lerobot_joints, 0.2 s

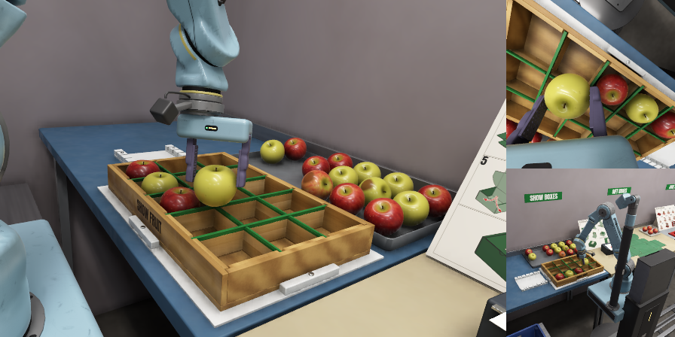R joints -26 24 -1 131 -19 44 -24, 370 123 111, -15 -17 -97, -70 72 -2, 64. Torso joints 485. Base. Camera 106 -357 299, 58 75 -30, 80 -59 8
{"j1.pos": -26.0, "j2.pos": 23.5, "j3.pos": -1.5, "j4.pos": 130.7, "j5.pos": -19.3, "j6.pos": 44.0, "j7.pos": -24.3, "grip.pos": 89, "t1.pos": 484.9, "forward.pos": 0.0, "left.pos": 0.0, "turn_left.pos": 0.0}

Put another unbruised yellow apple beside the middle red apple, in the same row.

{"j1.pos": -25.9, "j2.pos": 25.9, "j3.pos": -1.6, "j4.pos": 134.4, "j5.pos": -18.6, "j6.pos": 39.7, "j7.pos": -22.8, "grip.pos": 84, "t1.pos": 484.9, "forward.pos": -0.1, "left.pos": -0.1, "turn_left.pos": 0.0}
